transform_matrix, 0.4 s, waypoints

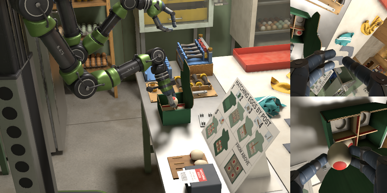R 557 60 129, 29 35 -89, -15 94 32, 35, tips 0 -26 145, 12 25 146, -12 26 146. L 561 280 400, 63 -11 -77, 71 49 51, 11, tips 0 15 145, 12 -14 147, -12 -14 147. Base. Camera 505 -1558 1051, -4 87 -48, 100 2 -4
right matrix: -0.947 -0.146 0.285 0.557 -0.041 0.938 0.345 0.060 -0.318 0.315 -0.894 0.129; gripper: 0.035; thumb: 0.000 -0.026 0.145; index: 0.012 0.025 0.146; middle: -0.012 0.026 0.146
left matrix: -0.319 0.709 0.629 0.561 0.867 0.487 -0.108 0.280 -0.383 0.511 -0.770 0.400; gripper: 0.011; thumb: 0.000 0.015 0.145; index: 0.012 -0.014 0.147; middle: -0.012 -0.014 0.147
base: 0.000 0.000 0.000

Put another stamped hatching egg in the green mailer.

right matrix: -0.846 -0.465 0.261 0.540 -0.438 0.885 0.159 0.097 -0.305 0.020 -0.952 0.110; gripper: 0.020; thumb: 0.000 -0.018 0.142; index: 0.012 0.019 0.144; middle: -0.012 0.018 0.145
left matrix: -0.319 0.709 0.630 0.561 0.867 0.486 -0.109 0.280 -0.383 0.511 -0.769 0.400; gripper: 0.012; thumb: 0.000 0.014 0.145; index: 0.012 -0.013 0.147; middle: -0.012 -0.013 0.147
